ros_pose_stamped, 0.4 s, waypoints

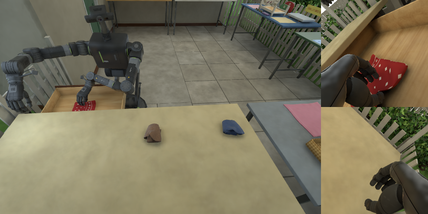R 675 -330 266, 8 2 -100, 97 21 8, 30, tips 15 25 125, 21 69 126, 4 69 125, -12 70 122, -28 72 109. L 393 -204 35, 23 -11 -97, -87 43 -26, 30, tips 15 -25 124, 21 -70 125, 4 -70 125, -12 -69 122, -28 -71 109. Base. Camera 1242 434 902, -69 -1 -72, -3 100 2
right_pose: {position: {x: 0.6752, y: -0.3295, z: 0.2662}, orientation: {x: 0.626, y: 0.778, z: 0.033, w: 0.027}}
right_gripper: {position: 0.0296}
right_thumb: {thumb_x: 0.0154, thumb_y: 0.0246, thumb_z: 0.1247}
right_index: {index_x: 0.0213, index_y: 0.0692, index_z: 0.1257}
right_middle: {middle_x: 0.0040, middle_y: 0.0692, middle_z: 0.1254}
right_ring: {ring_x: -0.0124, ring_y: 0.0697, ring_z: 0.1215}
right_little: {little_x: -0.0276, little_y: 0.0720, little_z: 0.1089}
left_pose: {position: {x: 0.3929, y: -0.2036, z: 0.0346}, orientation: {x: -0.524, y: 0.841, z: -0.110, w: 0.071}}
left_gripper: {position: 0.0301}
left_thumb: {thumb_x: 0.0150, thumb_y: -0.0245, thumb_z: 0.1241}
left_index: {index_x: 0.0212, index_y: -0.0696, index_z: 0.1254}
left_middle: {middle_x: 0.0041, middle_y: -0.0697, middle_z: 0.1254}
left_ring: {ring_x: -0.0124, ring_y: -0.0694, ring_z: 0.1218}
left_little: {little_x: -0.0280, little_y: -0.0715, little_z: 0.1094}
base: {forward: 0.0000, left: 0.0000, turn_left: 0.000}

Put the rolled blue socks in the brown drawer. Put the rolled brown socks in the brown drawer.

right_pose: {position: {x: 0.6751, y: -0.3295, z: 0.2663}, orientation: {x: 0.626, y: 0.778, z: 0.034, w: 0.027}}
right_gripper: {position: 0.0299}
right_thumb: {thumb_x: 0.0155, thumb_y: 0.0238, thumb_z: 0.1243}
right_index: {index_x: 0.0205, index_y: 0.0687, index_z: 0.1266}
right_middle: {middle_x: 0.0040, middle_y: 0.0689, middle_z: 0.1254}
right_little: {little_x: -0.0280, little_y: 0.0719, little_z: 0.1094}
left_pose: {position: {x: 0.3744, y: -0.2059, z: 0.0353}, orientation: {x: -0.525, y: 0.841, z: -0.109, w: 0.071}}
left_gripper: {position: 0.0304}
left_thumb: {thumb_x: 0.0149, thumb_y: -0.0242, thumb_z: 0.1241}
left_index: {index_x: 0.0212, index_y: -0.0697, index_z: 0.1254}
left_middle: {middle_x: 0.0041, middle_y: -0.0692, middle_z: 0.1247}
left_ring: {ring_x: -0.0124, ring_y: -0.0701, ring_z: 0.1219}
left_little: {little_x: -0.0279, little_y: -0.0719, little_z: 0.1094}
base: {forward: 0.0000, left: 0.0002, turn_left: 0.000}
